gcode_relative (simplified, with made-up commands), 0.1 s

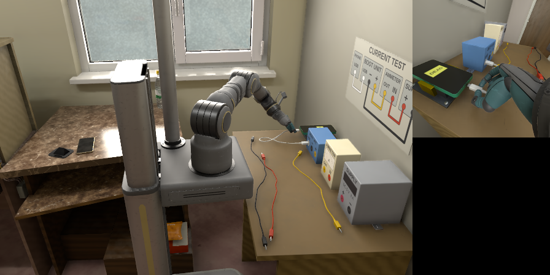R 467 343 27, 63 -6 -77, -5 -100 4, 3, tips 15 27 90, 16 48 91, 6 37 54. Base. Camera -45 -901 693, 9 88 -47, 99 -11 -3

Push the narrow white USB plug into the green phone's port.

G91 G1 X0.8 Y0.0 Z0.1 A0.2 B0.3 C-0.2 S0.5
